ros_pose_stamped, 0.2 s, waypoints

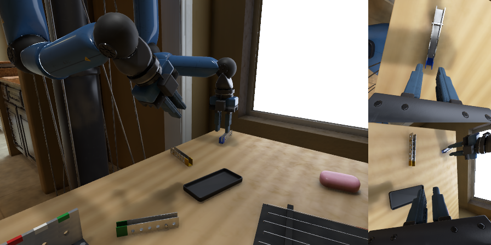R 425 -27 203, 0 71 -71, 0 71 71, 15. L 369 298 59, 0 0 -100, 98 19 0, 28. Base. Camera 785 -437 332, -61 74 -29, 77 64 0
right_pose: {position: {x: 0.4252, y: -0.0268, z: 0.2031}, orientation: {x: 0.000, y: -0.924, z: -0.381, w: 0.002}}
right_gripper: {position: 0.0153}
left_pose: {position: {x: 0.3688, y: 0.2977, z: 0.0591}, orientation: {x: -0.636, y: -0.772, z: 0.001, w: 0.000}}
left_gripper: {position: 0.0280}
base: {forward: 0.0000, left: 0.0000, turn_left: 0.000}

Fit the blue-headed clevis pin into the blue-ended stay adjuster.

right_pose: {position: {x: 0.4255, y: -0.0267, z: 0.2030}, orientation: {x: 0.000, y: -0.924, z: -0.381, w: 0.001}}
left_pose: {position: {x: 0.3686, y: 0.2977, z: 0.0591}, orientation: {x: -0.635, y: -0.772, z: -0.002, w: 0.000}}
base: {forward: 0.0001, left: 0.0000, turn_left: 0.000}
